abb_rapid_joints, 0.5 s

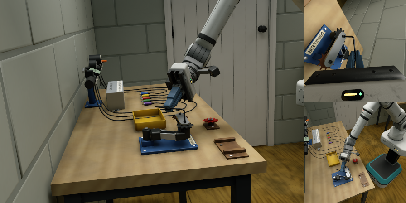R joints 9 42 104 -69 -41 127, 745 28 112, 71 50 -50, 41 29 87, 3. Torso joints 489. Camera 1099 828 352, -35 -91 -25, -93 37 -7
MoveAbsJ [9.1,42.2,104.0,-68.7,-40.6,126.8], vmax, fine, tool0;
g_MoveTo 3.1;
Set_torso [488.9];

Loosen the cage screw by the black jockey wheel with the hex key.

MoveAbsJ [11.1,46.3,94.9,-87.9,-48.7,135.9], vmax, fine, tool0;
g_MoveTo 0.0;
